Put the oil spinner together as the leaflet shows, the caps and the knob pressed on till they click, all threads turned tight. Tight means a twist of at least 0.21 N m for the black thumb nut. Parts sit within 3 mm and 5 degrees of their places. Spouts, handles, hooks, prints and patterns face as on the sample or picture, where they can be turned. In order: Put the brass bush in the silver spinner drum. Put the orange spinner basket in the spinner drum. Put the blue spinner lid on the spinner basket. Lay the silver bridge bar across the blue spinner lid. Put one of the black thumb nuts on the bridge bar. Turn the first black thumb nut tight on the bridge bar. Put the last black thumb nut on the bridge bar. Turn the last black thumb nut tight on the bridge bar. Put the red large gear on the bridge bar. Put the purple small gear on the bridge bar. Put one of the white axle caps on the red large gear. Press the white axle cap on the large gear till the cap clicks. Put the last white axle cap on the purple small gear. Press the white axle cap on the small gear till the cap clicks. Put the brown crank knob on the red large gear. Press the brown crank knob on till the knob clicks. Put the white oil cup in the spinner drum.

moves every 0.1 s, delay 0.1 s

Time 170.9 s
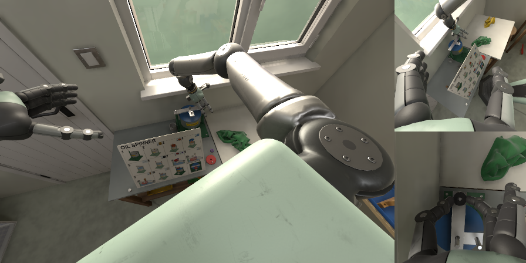C557 R510656404541590514539496408021t500480644i523587641m500517646r477584643e527556350 L428564303553559561565518426126t500576645i523426647m500426647r477426647e363559201

R502497499500497500500t500501500i500501500m500499500r500502499
R502497498500493500500t500499500m500501500
R503497498500488501500
R503498498497479504500t500500499m500500499
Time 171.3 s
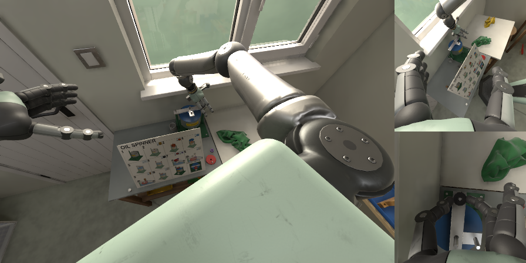C557 R510656404541590516543496410024t500478645i523587641m500519647r477585642e529555351 L428564303553559561565518426126t500576645i523426647m500426647r477426647e363559201

R503498498491466511500t500500499m500501500
R504498497489455512500t500498499m500503500
R505498497493450507500m500503500e554490500 Le500500502
R504500497497448503500e547501497 Le500500502
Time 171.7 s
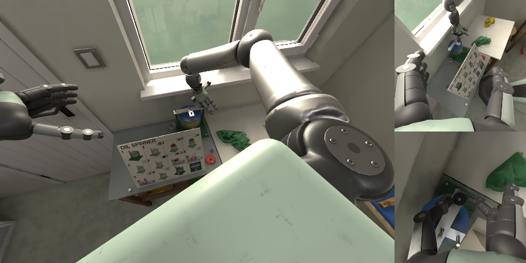C557 R510655403518596522585496448028t500476644i523587641m500521647r477585642e553548353 L428564303553559561565518426126t500576645i523426647m500426647r477426647e363559201

R503500498499448501500t500499500m500501500e542501495
R503500500500448501500
R502501501500447501500i500503498m500501500r500503498
R502502501500456500500i500507495r500510493
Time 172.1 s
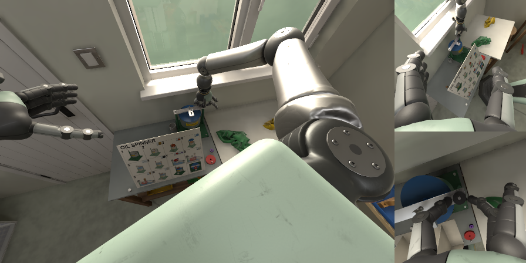C557 R511655403500596528599497512030t500475644i523587641m500522646r477585642e566547351 L428564303553559561565518426126t500576645i523426647m500426647r477426647e362559201

R501500500500478500500r500512492
R501499499500493500500i500507495r500512491
R500499499i500508494r500508493
R500499499i500507494r500505495
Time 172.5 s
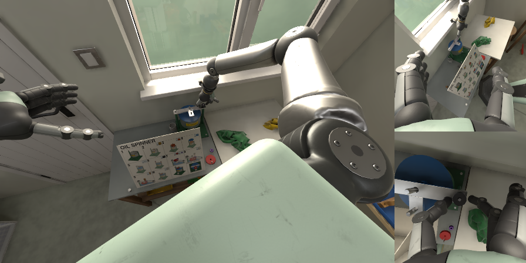C557 R511656404489596525586496551031t500475644i523595636m500523646r477598633e572546350 L428564303553559561565518426126t500576645i523426647m500426647r477426647e362559201

R500499499500502501500t500502500i500506494m500497500r500504496
R500498500500504501500t500504500m500495500r500503498
R500498500500507500500i500504496e497505501
R500499499501511500500t500504501
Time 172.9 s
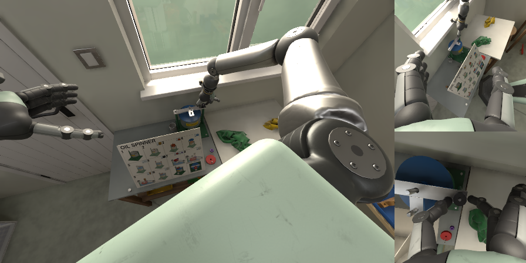C557 R511656404489596526588497548028t500476644i523598633m500521647r477602629e572547350 L428564303553559561565518426126t500576645i523426647m500426647r477426647e362559201

R500500498500521499500t500499501m500499500
R498499497500537499500t500506498i500503497m500489496r500498502
R497499498500549500500t500514495i500501500m500479491r500495504
R497498499500552500500t500519492i500497502m500471486r500493506
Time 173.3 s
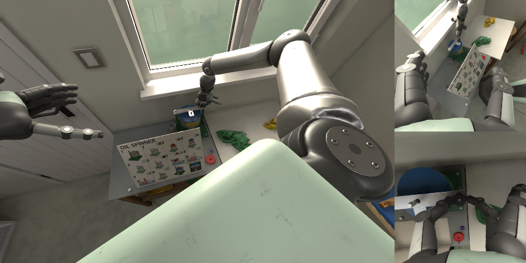C557 R511656404499596528599497516024t500477645i523598633m500519646r477603629e567549351 L428564303553559561565518426126t500576645i523426647m500426647r477426647e362559202

R496498499502552499500i500495504r500494505
R496498500505552497500t500519493i500494505m500472487r500494505e451509503
R496497500506549494500i500493505r500494505e442510500
R497498501507546491500t500518493i500495503r500493505e432512495
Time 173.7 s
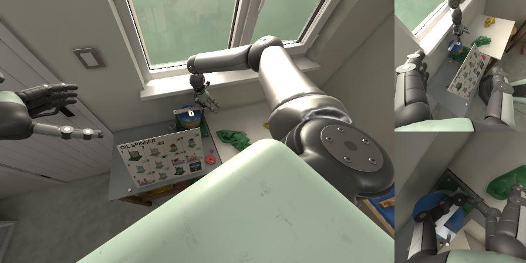C557 R510656404520595523582497443020t500479644i523594636m500517646r477596635e551553353 L428564303553559561565518426126t500576645i523426647m500426647r477426647e362559201

R498498501507540490500t500517493i500497502m500473487e429510489
R499497501505524493500t500516494i500496502m500474488
Rt500515494i500495503m500476489r500497502
Rt500514495m500477490
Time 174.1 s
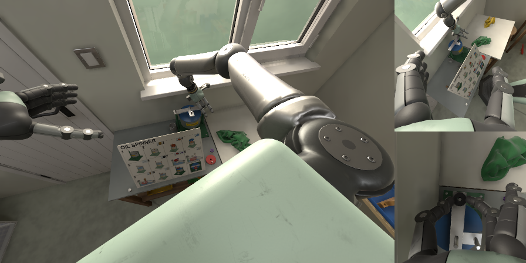C557 R510656404541590513539496408020t500480644i523588640m500517646r477589640e528557350 L428564303553559561565518426126t500576645i523426647m500426647r477426647e363559201

R502497500501499501500t500513495i500496502
R501497500m500478491
Rt500512495i500497501
Rt500509497m500485494
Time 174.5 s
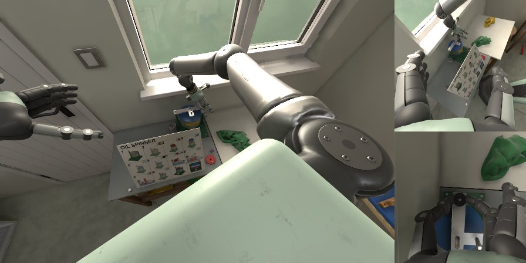C557 R510656404541590514538497408021t500480644i523582643m500518646r477587641e527557350 L428564303553559561565518426126t500576645i523426647m500426647r477426647e363559201

R501496500500497499500t500502499i500501500m500495498
R502495500500493499500t500499500i500502499m500500499
R502495499500489500500m500500499
R502497498499483503500t500499500m500499500
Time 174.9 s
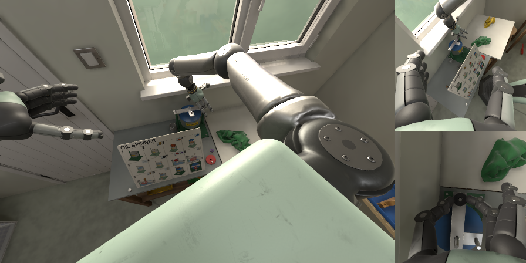C557 R510655404542590516542496409023t500479644i523583643m500520647r477587641e528556350 L428564303553559561565518426126t500576645i523426647m500426647r477426647e363559201

R503498498493470509500t500498500m500501500
R504498498488458512500t500496500m500503500e556478506
R505499497491452508500t500497500e553486501 Le500501504
R505500497496448503500t500499500e548495498
